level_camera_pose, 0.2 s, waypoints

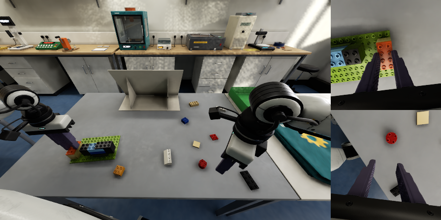R 195 382 164, 0 100 1, 61 -1 79, 45. L -411 435 260, 0 100 1, -99 0 -10, 25. Base. Head 16 41. Camera 498, 0 66 75, 100 0 0
R549595291500600501561499579045 L397609315500600501401500490025 B500500500 E500500

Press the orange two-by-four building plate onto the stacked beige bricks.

R548596292500600501561499579045 L397614315500600500401500489000
